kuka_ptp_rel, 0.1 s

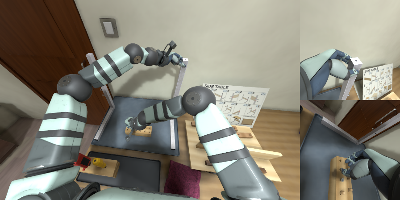R joints 109 -15 49 94 24 17 -32, 424 165 86, 1 1 -100, 64 77 1, 18, tips 12 24 104, 20 54 105, 5 55 105, -8 34 55. L joints 106 16 95 73 36 0 -5, 624 -114 446, -2 -88 -47, -100 2 -1, 19, tips 13 -22 104, 20 -54 106, 5 -54 105, -8 -36 47. Torso joints 708. Base. Head 6 48. Camera 134 9 699, 67 6 -74, 10 -100 0

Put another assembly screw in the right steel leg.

R: PTP_REL {A1 -1.21, A2 0.24, A3 0.29, A4 -0.49, A5 0.61, A6 0.41, A7 -0.96}
R: GRIP(18.2)
L: PTP_REL {A1 0.01, A2 0.04, A3 0.01, A4 0.05, A5 0.01, A6 0.01, A7 0.01}
L: GRIP(3.9)
